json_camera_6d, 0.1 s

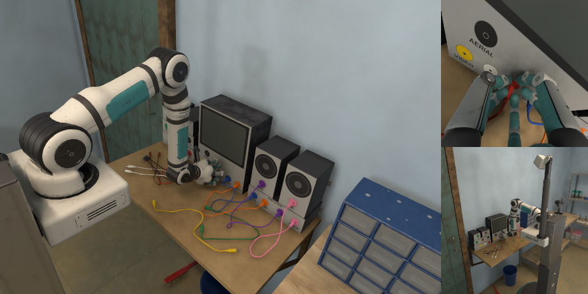R -18 108 1271, 56 4 83, 61 66 -44, 26, tips 0 -22 147, 20 -7 146, 12 17 147, -12 16 145, -19 -7 146. Base. Camera 853, 7 -83 -55
{"arm": {"position": [-0.018, 0.108, 1.271], "rotation": [0.568, -0.748, -0.344, 0.607, 0.663, -0.439], "gripper": 0.026, "thumb": [0.000, -0.022, 0.147], "index": [0.020, -0.007, 0.146], "middle": [0.012, 0.017, 0.147], "ring": [-0.012, 0.016, 0.145], "little": [-0.019, -0.007, 0.146]}, "base": [0.000, 0.000, 0.000]}

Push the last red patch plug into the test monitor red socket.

{"arm": {"position": [-0.018, 0.108, 1.270], "rotation": [0.554, -0.740, -0.381, 0.587, 0.672, -0.452], "gripper": 0.042, "thumb": [0.000, -0.028, 0.147], "index": [0.027, -0.009, 0.147], "middle": [0.017, 0.023, 0.147], "ring": [-0.018, 0.023, 0.145], "little": [-0.032, -0.008, 0.145]}, "base": [0.000, 0.000, 0.000]}
